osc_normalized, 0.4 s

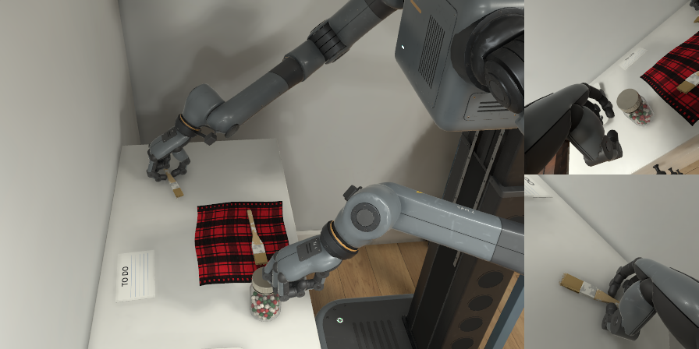R 624 -196 -1, 1 -1 -100, 99 15 1, 4, tips 18 31 107, 25 57 109, 6 44 69, -13 40 61. L 381 270 112, 0 0 -100, -100 0 0, 10, tips 18 -28 107, 26 -65 109, 6 -44 75, -13 -40 67. Camera 507 854 857, -9 -77 -63, -99 10 1

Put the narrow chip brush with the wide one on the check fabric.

[-0.007, 0.009, 0.067, 0.000, 0.001, -0.014, 1.00, 0.000, 0.000, 0.000, 0.000, 0.000, 0.000, 0.000, 0.000, -0.017, 0.000, 0.006, -0.015, 0.000, 0.000, 0.000, 0.000, 0.000, 0.000, 0.78, 0.000, 0.000, 0.000, 0.000, 0.000, 0.000, 0.000, 0.000, 0.000, 0.000, 0.000, 0.000]
